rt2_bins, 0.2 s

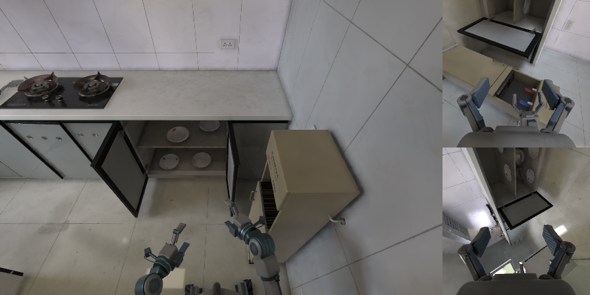R 422 -52 432, 76 47 -44, -51 2 -86, 96. L 353 121 400, 82 -43 -37, 42 2 91, 96. Base. Camera 80 -9 1235, 66 -4 -75, -7 -100 0

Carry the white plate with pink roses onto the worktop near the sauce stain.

0 128 128 128 128 128 128 0 128 128 128 128 128 128 0 158 148 123
